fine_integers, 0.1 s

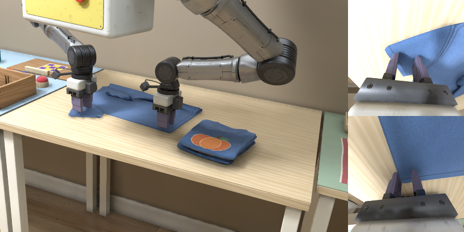R 235 -115 808, 0 0 -100, 100 6 0, 27. L 157 175 808, 0 0 -100, 100 5 0, 36. Base. Camera -785 -737 1325, 80 46 -38, 53 -85 8
23502,-11501,80834,-21566,-22841,-5,2670,15656,17522,80813,-21621,-22770,-54,3574,0,0,0

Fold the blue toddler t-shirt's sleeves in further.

23505,-11499,80335,-21575,-22841,-15,2670,15667,17533,80251,-21620,-22769,-52,3574,2,-2,-1
